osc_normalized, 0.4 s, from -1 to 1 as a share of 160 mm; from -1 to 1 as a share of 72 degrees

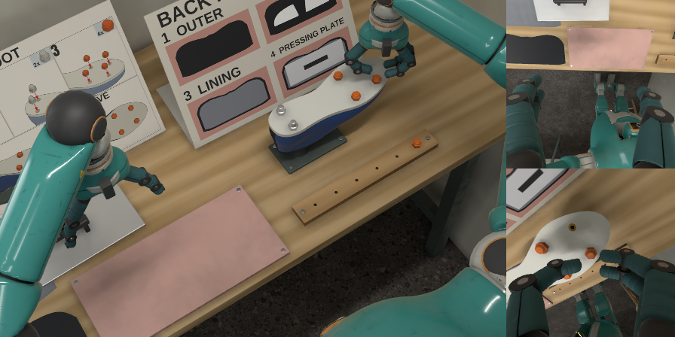R 569 -360 161, 0 0 -100, -50 -87 0, 21, tips 0 -20 130, 12 19 131, -12 19 131. L 455 224 357, 0 0 -100, 0 -100 0, 126, tips 0 75 145, 12 -74 147, -12 -74 147. Base. Camera -151 303 1386, 46 -24 -85, -52 -86 -4

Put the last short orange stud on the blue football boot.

[-0.333, -0.104, 0.083, -0.001, -0.002, 0.464, 0.66, 0.000, 0.000, 0.000, 0.000, 0.000, 0.000, 0.000, 0.000, 0.000, 0.000, 0.000, 0.000, 0.000, 0.000, 0.000, -1.00, 0.000, 0.000, 0.000, 0.000, 0.000, 0.000, 0.000, 0.000, 0.000, 0.000, 0.000, 0.000]
